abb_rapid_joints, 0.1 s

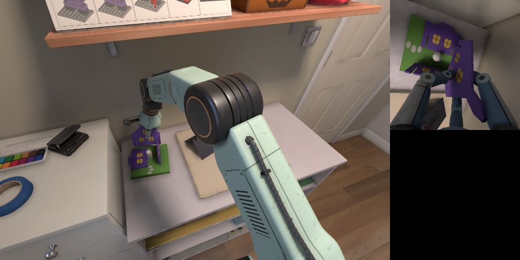R joints -14 37 71 10 49 24, 619 197 128, 19 22 -96, 95 -29 13, 0, tips 0 -6 144, 6 7 145, -3 8 144. Torso joints 225. Base. Camera 51 183 676, 67 -24 -70, -34 -94 0
MoveAbsJ [-13.8,37.4,70.9,9.7,48.6,23.7], vmax, fine, tool0;
g_MoveTo 0.0;
Set_thumb [0.0,-5.7,143.9];
Set_index [6.4,7.0,144.9];
Set_middle [-3.2,7.9,144.1];
Set_torso [224.9];
Set_base [0.0,0.0,0.0];

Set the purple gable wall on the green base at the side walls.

MoveAbsJ [-14.1,37.8,70.5,8.5,49.0,24.6], vmax, fine, tool0;
g_MoveTo 27.4;
Set_thumb [0.0,16.2,129.3];
Set_index [-20.7,-12.0,120.1];
Set_middle [20.4,-12.1,120.6];
Set_base [0.0,-0.2,0.0];
